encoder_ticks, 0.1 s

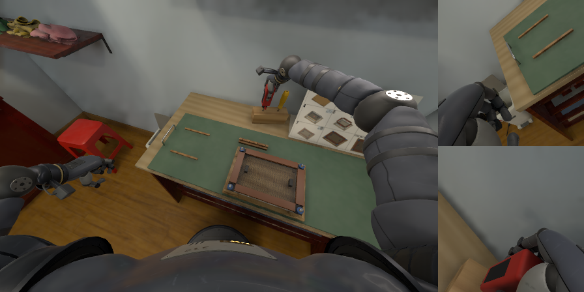R joints 85 28 -95 52 70 -50 36, 762 -248 993, 0 0 -100, 100 -5 0, 36, tips 16 20 124, 21 71 126, 4 72 125, -13 68 122, -28 69 109. L joints -41 46 42 131 -112 68 170, 335 404 957, 0 -1 -100, -96 30 0, 8, tips 17 -30 107, 18 -63 108, 6 -44 74, -10 -40 66, -21 -39 59. Torso joints 755. Base. Head 0 55. Camera 123 0 1456, 57 0 -82, 0 -100 0
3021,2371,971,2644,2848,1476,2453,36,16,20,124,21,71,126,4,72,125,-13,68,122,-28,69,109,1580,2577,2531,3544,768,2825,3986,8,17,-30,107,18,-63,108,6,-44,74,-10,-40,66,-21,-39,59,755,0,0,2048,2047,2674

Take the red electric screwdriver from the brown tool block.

3022,2372,972,2644,2849,1474,2452,21,18,50,116,20,54,121,4,63,123,-12,65,121,-28,69,109,1580,2577,2532,3544,768,2825,3985,8,17,-30,107,18,-63,108,6,-44,74,-10,-40,65,-21,-40,59,755,0,0,2048,2047,2674
